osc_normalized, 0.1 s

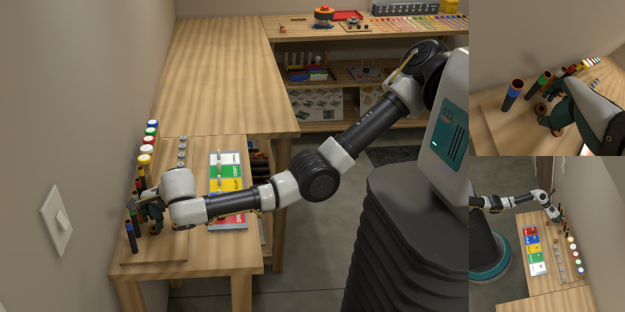R 649 -263 46, 11 -1 -99, 45 -89 6, 36, tips 15 21 125, 24 73 125, 6 73 125, -10 40 66, -22 39 59. Base. Camera 544 519 784, -12 -81 -57, -99 17 -3

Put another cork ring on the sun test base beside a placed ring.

[0.002, -0.003, -0.033, 0.000, 0.000, 0.000, 0.43, 0.000, 0.019, 0.000, 0.000, -0.012, 0.000, 0.000, -0.016, 0.000, 0.000, 0.000, 0.000, 0.000, 0.000, 0.000, 0.000, 0.000, 0.000]
